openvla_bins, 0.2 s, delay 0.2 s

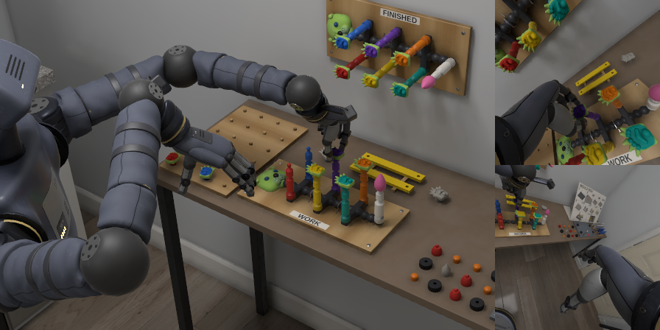R -56 37 1466, 7 81 58, 100 -9 1, 96, tips 15 -12 123, 21 106 124, 4 106 125, -13 107 122, -28 104 102. L 199 -30 1853, 5 83 56, -61 47 -64, 19, tips 15 -24 124, 16 -70 125, 6 -45 63, -10 -43 56, -22 -42 51. Base. Camera 1205, -7 -81 -58

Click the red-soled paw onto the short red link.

128 128 128 128 128 128 255 128 128 128 128 128 128 128 128 128 128 128 128 128 128 128 118 120 126 128 134 132 72 128 128 128 128 128 128 128 128 131 128 128 131 128 129 130 128 128 128
